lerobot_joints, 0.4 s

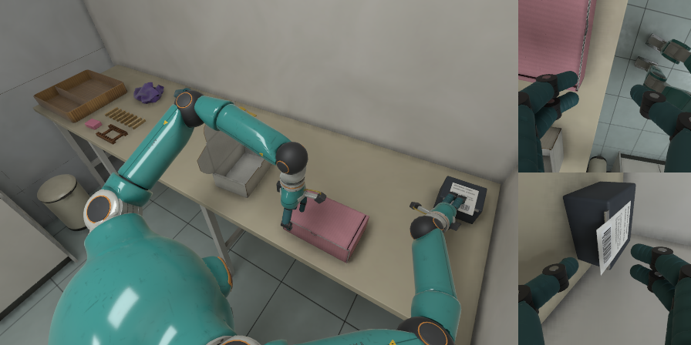R joints 87 58 -73 66 -147 33 -121, 810 -325 102, 89 -6 -46, 47 10 88, 52, tips 0 -35 145, 12 34 146, -12 34 146. L joints 132 38 -89 97 -67 81 -76, 424 -31 185, 4 2 -100, -93 -35 -4, 52, tips 0 35 146, 12 -34 147, -12 -34 147. Torso joints 438. Base. Camera 74 -355 855, 43 56 -71, 73 -68 -10
{"right_j1.pos": 87.4, "right_j2.pos": 57.7, "right_j3.pos": -73.3, "right_j4.pos": 66.1, "right_j5.pos": -147.1, "right_j6.pos": 33.4, "right_j7.pos": -120.8, "right_grip.pos": 41, "right_thumb_x.pos": 0.0, "right_thumb_y.pos": -35.1, "right_thumb_z.pos": 145.2, "right_index_x.pos": 11.5, "right_index_y.pos": 33.5, "right_index_z.pos": 146.4, "right_middle_x.pos": -11.5, "right_middle_y.pos": 33.6, "right_middle_z.pos": 146.3, "left_j1.pos": 132.1, "left_j2.pos": 38.0, "left_j3.pos": -89.4, "left_j4.pos": 97.2, "left_j5.pos": -66.6, "left_j6.pos": 80.8, "left_j7.pos": -75.8, "left_grip.pos": 41, "left_thumb_x.pos": 0.0, "left_thumb_y.pos": 34.7, "left_thumb_z.pos": 145.6, "left_index_x.pos": 11.5, "left_index_y.pos": -34.2, "left_index_z.pos": 146.9, "left_middle_x.pos": -11.5, "left_middle_y.pos": -34.1, "left_middle_z.pos": 146.6, "t1.pos": 438.4, "forward.pos": 0.0, "left.pos": 0.0, "turn_left.pos": 0.0}

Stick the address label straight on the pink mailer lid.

{"right_j1.pos": 89.6, "right_j2.pos": 50.2, "right_j3.pos": -76.5, "right_j4.pos": 49.2, "right_j5.pos": -138.9, "right_j6.pos": 25.1, "right_j7.pos": -129.3, "right_grip.pos": 29, "right_thumb_x.pos": 0.0, "right_thumb_y.pos": -26.8, "right_thumb_z.pos": 145.3, "right_index_x.pos": 11.5, "right_index_y.pos": 25.4, "right_index_z.pos": 146.4, "right_middle_x.pos": -11.5, "right_middle_y.pos": 25.5, "right_middle_z.pos": 146.4, "left_j1.pos": 132.1, "left_j2.pos": 38.1, "left_j3.pos": -89.3, "left_j4.pos": 97.3, "left_j5.pos": -66.6, "left_j6.pos": 80.8, "left_j7.pos": -75.8, "left_grip.pos": 41, "left_thumb_x.pos": 0.0, "left_thumb_y.pos": 34.3, "left_thumb_z.pos": 145.6, "left_index_x.pos": 11.5, "left_index_y.pos": -34.7, "left_index_z.pos": 147.3, "left_middle_x.pos": -11.5, "left_middle_y.pos": -34.2, "left_middle_z.pos": 146.5, "t1.pos": 438.4, "forward.pos": 0.1, "left.pos": 0.3, "turn_left.pos": 0.0}
